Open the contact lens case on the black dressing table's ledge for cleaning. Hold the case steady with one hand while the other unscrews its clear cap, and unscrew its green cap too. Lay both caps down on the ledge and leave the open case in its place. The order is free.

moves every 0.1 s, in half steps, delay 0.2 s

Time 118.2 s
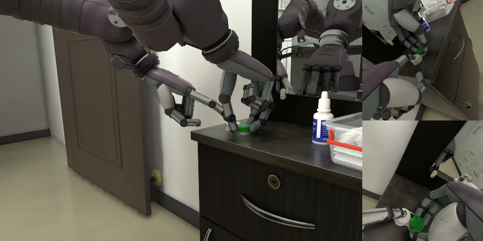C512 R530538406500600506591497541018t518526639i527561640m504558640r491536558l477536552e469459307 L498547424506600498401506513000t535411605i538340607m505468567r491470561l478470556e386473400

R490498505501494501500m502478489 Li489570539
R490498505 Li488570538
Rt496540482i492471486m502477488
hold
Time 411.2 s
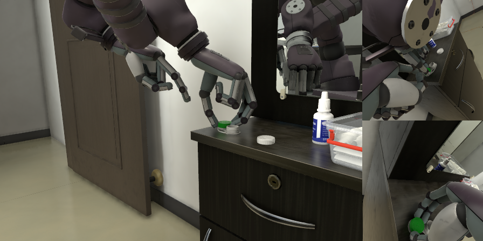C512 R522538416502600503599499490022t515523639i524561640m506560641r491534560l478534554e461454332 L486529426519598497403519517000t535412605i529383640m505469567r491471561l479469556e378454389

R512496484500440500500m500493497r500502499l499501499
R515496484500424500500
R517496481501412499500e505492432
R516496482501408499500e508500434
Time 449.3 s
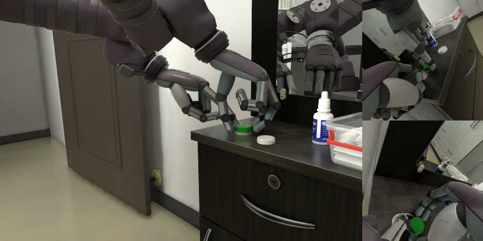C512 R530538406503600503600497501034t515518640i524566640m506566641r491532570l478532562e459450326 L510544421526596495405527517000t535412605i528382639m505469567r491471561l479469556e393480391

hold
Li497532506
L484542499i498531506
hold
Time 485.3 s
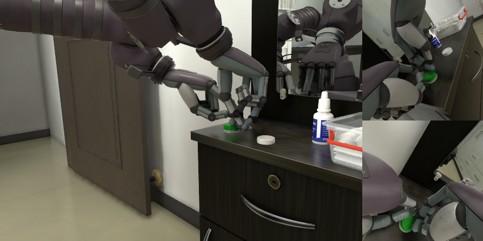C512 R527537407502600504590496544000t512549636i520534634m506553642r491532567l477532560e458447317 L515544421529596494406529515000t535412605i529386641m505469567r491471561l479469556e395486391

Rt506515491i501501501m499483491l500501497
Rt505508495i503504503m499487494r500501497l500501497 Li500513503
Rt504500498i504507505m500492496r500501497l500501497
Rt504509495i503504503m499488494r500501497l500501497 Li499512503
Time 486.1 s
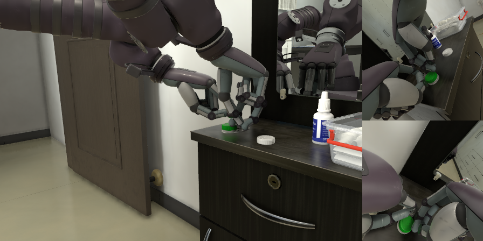C512 R528537407502600504590496544000t513546635i521533634m504551641r491535559l477534553e458447317 L515544421529596495406529515000t535412605i529388642m505469567r491471561l479469556e395486391

R499488499500522500500t501470504i507529507m500517501r500498507l500499506 Li500506502
R499486499500528500500m501513501r500499507l500499506 Li500506502
R500488497499530501500i501515502r500499505 Li500505502
R500484497499532501500t501497500i500506500 L493510499i499505501
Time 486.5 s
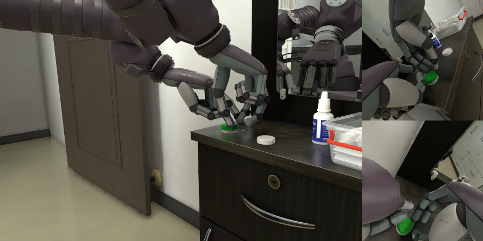C512 R527536407502600504594497534031t514519638i528562641m505567642r491532567l477532560e457446319 L514544422528596495405529515000t535412605i530387642m505469567r491471561l479469556e395486391

R500484494499532501500t501500500i497503499 L487510502i499504501
R498486496500530500500m500499499 L483510506i499504501
R497488494500528500500t500501501i498499500 L478508510
R498490496500524500500i499499500 L475506513i499505502
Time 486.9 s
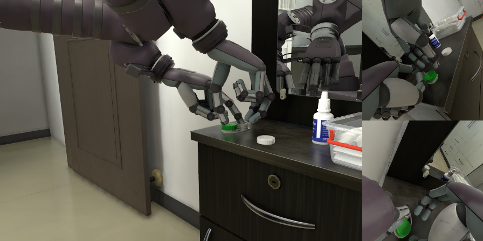C512 R528534406502600503599498517037t514516639i526567641m506568641r491532570l477532562e457446321 L514544422528596495405528516000t535412605i530384640m505469567r491471561l479469556e395485391

R498492496500520500500 L474506511
R498494496499516501500 L474506511i499505502
Rt501501500i499500500 L474506508
L475506507
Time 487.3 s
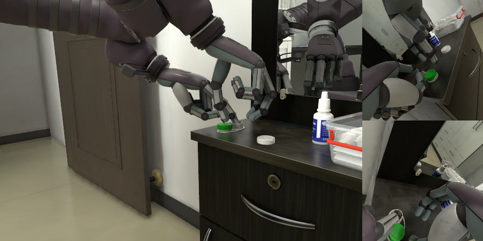C512 R528532406502600503600498505035t514517639i525566641m506567641r491532570l477532562e457446323 L510544424527596495405528516000t535412605i530382640m505469567r491471561l479469556e393481393

L473506506
L473504503
L475504501
L479504500i500507502
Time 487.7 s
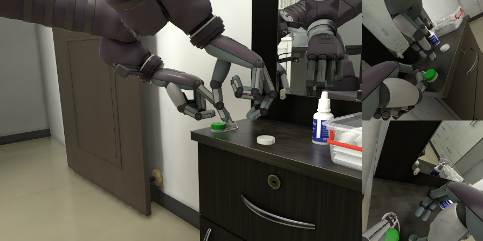C512 R528532405501600502600499503035t515517639i524567641m506567641r491532570l477532562e457447324 L507544424527596495405528516000t535412605i529382640m505469567r491471561l479469556e391477393

L481504497
hold
hold
L493506499
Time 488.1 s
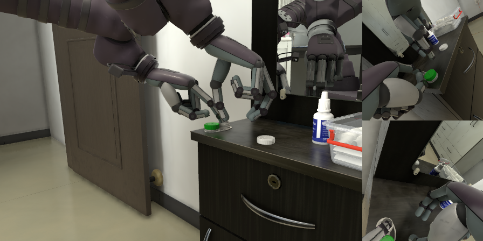C512 R528532405501600502600499503035t515517639i524567641m506567641r491532570l477532562e457447324 L505544424527596495405528516000t535412605i530383640m505469567r491471561l479469556e389473394

hold
Li500505502
hold
Li500504502
Li499504502
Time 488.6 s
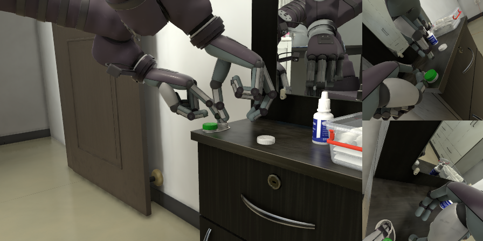C512 R528532405501600502600499503035t515517639i524567641m506567641r491532570l477532562e457447324 L504544424527596495405528516000t535412605i530383641m505469567r491471561l479469556e389472394

Le500506506
Li499504501e495504517
Le490502526
Le487502529
Le487502532
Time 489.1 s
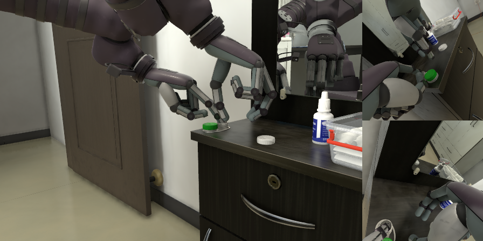C512 R528532405501600502600499503035t515517639i524567641m506567641r491532570l477532562e457447324 L504544424527596495405528516000t535412605i529383641m505469567r491471561l479469556e388472395

Le487504532
Le487506532
Le486508530
Le486510530
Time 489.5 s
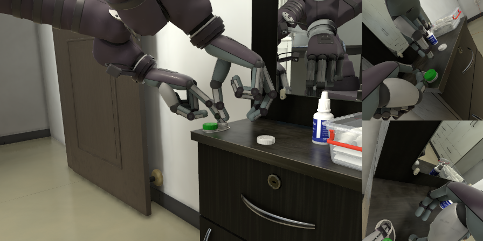C512 R528532405501600502600499503035t515517639i524567641m506567641r491532570l477532562e457447324 L504544424527596495405528516000t535412605i529383640m505469567r491471561l479469556e385471400

R500496500 L497506500
R503496497 L497510500e495510517
R507496495501502499500 L499514499500498503500
R512496492501504499500 L502514491500494503500
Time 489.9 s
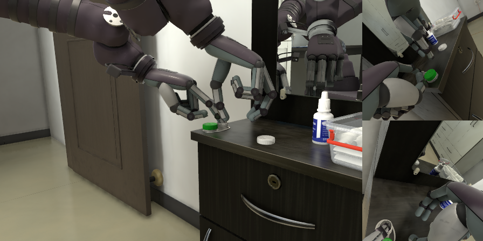C512 R528532405501600502600499503035t515517639i524567641m506567641r491532570l477532562e457447324 L504544424527596495405528516000t535412605i530382640m505469567r491471561l479469556e382472406

R517494491500506500500 L508514485502488504500i500505502
R519494491500506500500 L515512478502480504500
R517494491500506500500 L519512474503476506500
R512494492 L520512469502474504500i499507503
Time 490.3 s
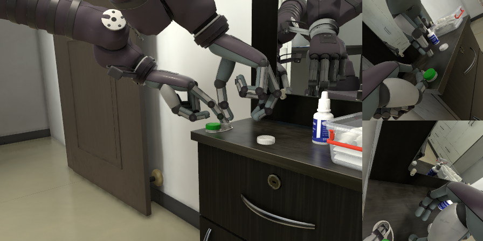C512 R530532404502600503600498501035t515517639i524567641m506567641r491532570l477532562e457447324 L505545423528596495405529512000t535412605i530380639m505469567r491471561l479469556e382472406

R510494495500504500500 L523512469503472506500i499508503
R506496497 L523512469503472506500
L524514468502472507500i499509503
L523514469502474507500
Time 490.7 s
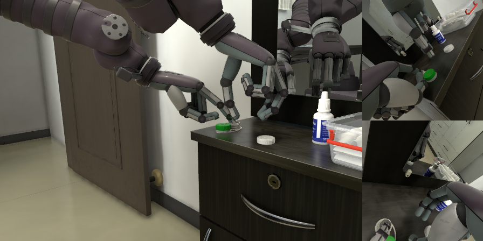C512 R532531403501600503600499498035t515517639i524567641m506567641r491532570l477532562e458448324 L510545419529596500404529496000t535412605i530380639m505469567r491471561l479469556e387469393

L521514471502476507500i499509503
L517514475502480507500i500510503
L513512480502484507500i500510504
Li500510504
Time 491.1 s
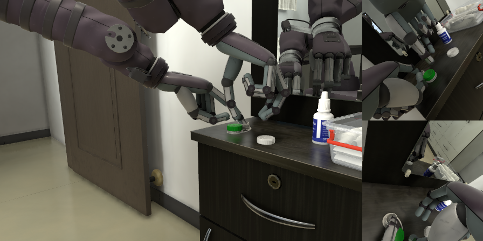C512 R533531403502600503600499498035t515517639i524567641m506567641r491532570l477532562e458448324 L514545415529596504406529484000t535412605i529381639m505469567r491471561l479469556e392470380

Li500510504
Li499511504
L496514499
hold
